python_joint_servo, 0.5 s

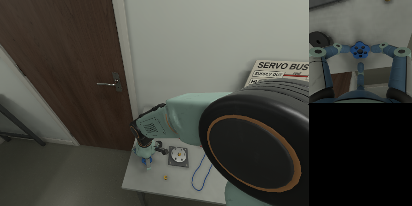R joints -41 22 111 -12 41 -89, 322 292 24, 0 -2 -100, -75 66 -1, 54, tips 0 -35 137, 31 17 136, -30 18 136. Torso joints 188. Base. Camera 61 221 625, 74 10 -66, 13 -99 0
arm.servo_j([-0.713, 0.380, 1.934, -0.207, 0.715, -1.557])
arm.gripper.move(0.054)
arm.move_thumb(0.000, -0.035, 0.137)
arm.move_index(0.031, 0.017, 0.136)
arm.move_middle(-0.030, 0.018, 0.136)
torso.move(0.188)
base.move(0.000, 0.000, 0.000)

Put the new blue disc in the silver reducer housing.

arm.servo_j([-0.711, 0.409, 1.939, -0.215, 0.682, -1.548])
arm.gripper.move(0.055)
arm.move_thumb(0.000, -0.036, 0.137)
arm.move_index(0.031, 0.017, 0.137)
